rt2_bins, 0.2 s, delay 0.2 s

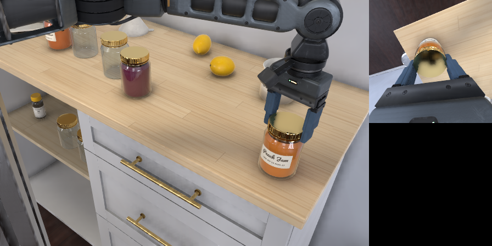R 318 -702 111, 0 0 -100, 87 49 0, 71. Camera -153 -339 524, 76 -24 -60, -28 -96 3

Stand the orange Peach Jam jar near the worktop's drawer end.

0 128 128 127 128 128 128 0
